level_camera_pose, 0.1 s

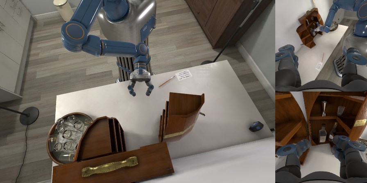R -22 611 273, 0 33 -95, -100 -1 0, 50, tips 0 -37 116, 15 35 118, -15 36 117. L 255 278 781, -50 50 -71, -75 16 64, 115, tips 0 72 116, 15 -71 117, -15 -71 117. Camera 994, -6 91 41, 100 6 0
R494653318500533405400499500050t500500500i500500500m500500500 L564569445450550429425516564115t500500500i500500500m500500500

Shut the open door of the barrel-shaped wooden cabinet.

R499653319502533406400500498051
